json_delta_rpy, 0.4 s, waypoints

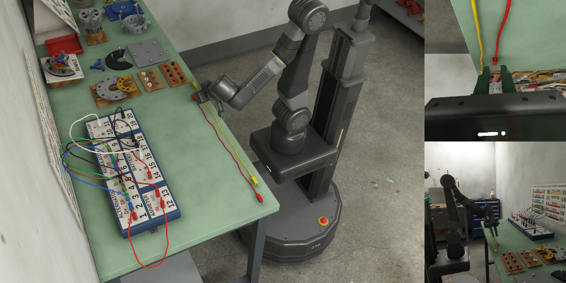R 365 -190 53, 11 -70 -71, 99 15 0, 19. Base. Camera 826 958 1146, -27 -62 -74, -91 42 -1

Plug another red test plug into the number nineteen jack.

{"arm": {"position": {"x": 6.3, "y": -43.8, "z": -21.5}, "rotation": {"roll": -0.4, "pitch": 0.0, "yaw": -9.2}}}
